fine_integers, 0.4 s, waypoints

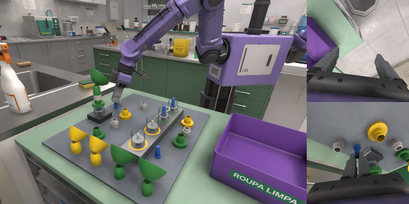R 156 -689 70, 4 -35 -93, 99 12 0, 11. L 423 17 282, 0 0 -100, 0 100 0, 94. Base. Camera 810 -666 371, -88 19 -44, 20 98 4
15611,-68869,7044,18923,21260,-3461,1087,42316,1702,28225,-3,31410,11,9400,0,0,0

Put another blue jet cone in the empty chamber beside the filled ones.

19743,-66422,14533,18914,21245,-3483,0,42329,1800,28225,-5,31410,-11,9400,9,0,-3
